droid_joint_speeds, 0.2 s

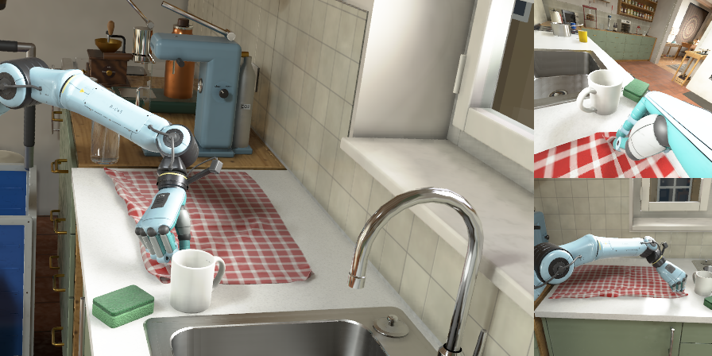R joints -47 30 18 53 -43 62 115, 939 565 19, 28 29 -91, 72 -70 0, 0, tips 18 46 149, 20 62 150, 8 53 75, -12 50 67, -26 49 61. Camera 2249 284 711, -89 30 -34, 28 95 11

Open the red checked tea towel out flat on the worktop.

[0.00, 0.00, 0.00, 0.00, 0.00, 0.00, 0.00, 1.00, 0.000, 0.000, 0.000, 0.000, 0.000, 0.000, 0.000, 0.000, 0.000, 0.000, 0.000, 0.000, 0.000, 0.000, 0.000]
